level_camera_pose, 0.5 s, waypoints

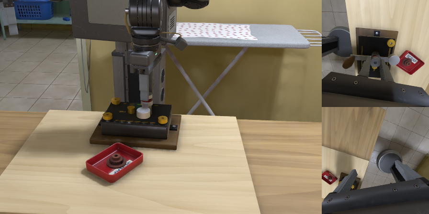R -417 253 1002, 0 100 -1, -48 1 88, 110. L -33 386 849, 0 100 0, -27 0 -96, 26. Base. Camera 1390, 0 45 89, 100 -1 0
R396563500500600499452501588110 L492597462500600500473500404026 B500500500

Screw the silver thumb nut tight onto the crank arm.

L492597462500600500436500423000
